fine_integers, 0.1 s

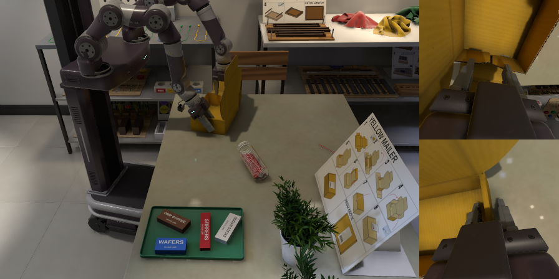R 518 -121 787, 58 -2 -81, -5 -100 -1, 37. L 514 111 829, 1 0 -100, -100 3 -1, 60. Base. Camera 890 -1396 1628, -24 79 -57, 96 27 -3
51794,-12080,78688,29813,-747,9614,3691,51378,11067,82888,-21865,22506,-78,6017,0,0,0

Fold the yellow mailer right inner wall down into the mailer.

51874,-12081,78350,29817,-736,9603,1691,51280,11089,82180,-21908,22584,68,6025,-3,10,4
